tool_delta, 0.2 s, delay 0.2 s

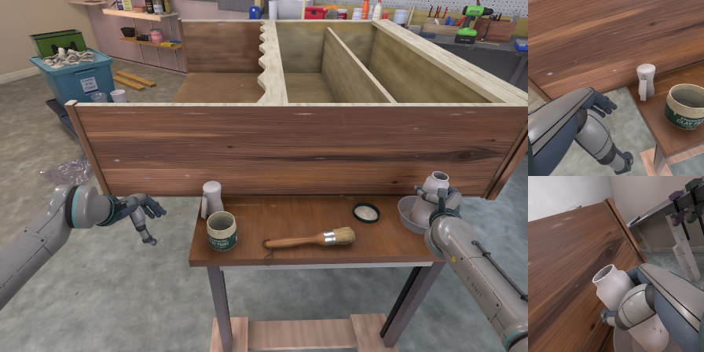R 444 511 612, -24 28 93, 97 -2 25, 29, tips 19 26 124, 25 72 122, 3 67 125, -12 73 119, -27 80 107. L -266 538 501, 39 92 4, 11 0 -99, 79, tips 10 -1 122, 21 -95 122, 4 -95 123, -13 -95 120, -28 -94 102. Camera 617, 0 61 79, 100 0 0

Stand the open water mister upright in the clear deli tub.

R495500501500500500563t487465496i500532496m500532502r501519502l500519492 L500499501500500500501t500501500i500500500m500499501r500500500l500500500
